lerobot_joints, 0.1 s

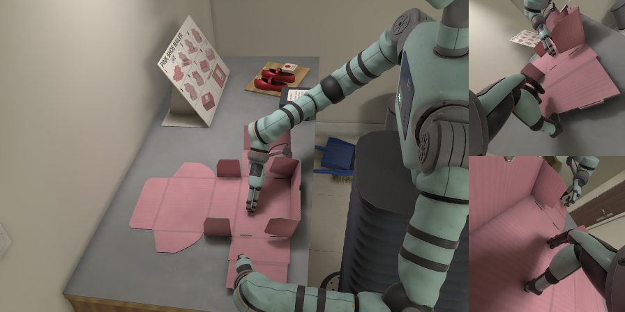R joints 39 22 -49 82 79 -65 -24, 440 8 13, 12 1 -99, 8 100 2, 81, tips 14 -8 102, 18 89 104, 4 87 106. L joints 7 36 -1 88 105 -82 -45, 418 299 20, 11 -21 -97, -44 86 -24, 30, tips 14 -10 91, 13 -69 91, 5 -37 62. Torso joints 343. Base. Camera 255 884 937, 20 -74 -64, -98 -19 -8
{"right_j1.pos": 39.2, "right_j2.pos": 21.6, "right_j3.pos": -49.3, "right_j4.pos": 82.1, "right_j5.pos": 78.5, "right_j6.pos": -65.4, "right_j7.pos": -24.0, "right_grip.pos": 100, "right_thumb_x.pos": 13.6, "right_thumb_y.pos": -8.1, "right_thumb_z.pos": 102.3, "right_index_x.pos": 17.9, "right_index_y.pos": 89.3, "right_index_z.pos": 104.2, "right_middle_x.pos": 4.5, "right_middle_y.pos": 86.7, "right_middle_z.pos": 105.5, "left_j1.pos": 7.4, "left_j2.pos": 35.7, "left_j3.pos": -1.1, "left_j4.pos": 87.5, "left_j5.pos": 105.5, "left_j6.pos": -82.5, "left_j7.pos": -45.4, "left_grip.pos": 38, "left_thumb_x.pos": 14.0, "left_thumb_y.pos": -9.7, "left_thumb_z.pos": 91.5, "left_index_x.pos": 12.8, "left_index_y.pos": -68.5, "left_index_z.pos": 91.2, "left_middle_x.pos": 5.1, "left_middle_y.pos": -36.6, "left_middle_z.pos": 62.3, "t1.pos": 343.4, "forward.pos": 0.0, "left.pos": 0.0, "turn_left.pos": 0.0}

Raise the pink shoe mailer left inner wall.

{"right_j1.pos": 39.5, "right_j2.pos": 20.7, "right_j3.pos": -50.0, "right_j4.pos": 80.0, "right_j5.pos": 78.4, "right_j6.pos": -65.6, "right_j7.pos": -24.5, "right_grip.pos": 100, "right_thumb_x.pos": 14.8, "right_thumb_y.pos": -6.4, "right_thumb_z.pos": 102.4, "right_index_x.pos": 17.2, "right_index_y.pos": 89.0, "right_index_z.pos": 104.3, "right_middle_x.pos": 6.5, "right_middle_y.pos": 91.2, "right_middle_z.pos": 106.4, "left_j1.pos": 7.7, "left_j2.pos": 36.8, "left_j3.pos": -2.0, "left_j4.pos": 92.2, "left_j5.pos": 104.9, "left_j6.pos": -82.0, "left_j7.pos": -40.1, "left_grip.pos": 19, "left_thumb_x.pos": 17.9, "left_thumb_y.pos": -14.6, "left_thumb_z.pos": 88.9, "left_index_x.pos": 12.7, "left_index_y.pos": -68.7, "left_index_z.pos": 91.2, "left_middle_x.pos": 5.5, "left_middle_y.pos": -36.7, "left_middle_z.pos": 62.5, "t1.pos": 342.8, "forward.pos": 0.0, "left.pos": 0.2, "turn_left.pos": 0.0}
